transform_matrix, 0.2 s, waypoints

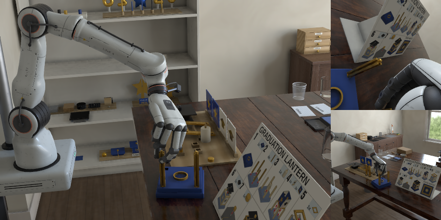R 512 -268 142, -31 -14 -94, 50 -87 -3, 15, tips 21 42 177, 34 78 178, 9 79 178, -14 61 80, -31 59 72. Base. Camera 405 -1478 778, 9 93 -37, 99 -12 -4
matrix: 0.809 0.500 -0.309 0.512 0.479 -0.866 -0.144 -0.268 -0.340 -0.031 -0.940 0.142; gripper: 0.015; thumb: 0.021 0.042 0.177; index: 0.034 0.078 0.178; middle: 0.009 0.079 0.178; ring: -0.014 0.061 0.080; little: -0.031 0.059 0.072
base: 0.000 0.000 0.000

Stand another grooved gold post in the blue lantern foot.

matrix: 0.809 0.500 -0.309 0.512 0.479 -0.866 -0.144 -0.268 -0.339 -0.031 -0.940 0.142; gripper: 0.033; thumb: 0.021 0.037 0.177; index: 0.034 0.092 0.178; middle: 0.009 0.092 0.178; ring: -0.014 0.057 0.087; little: -0.031 0.058 0.077
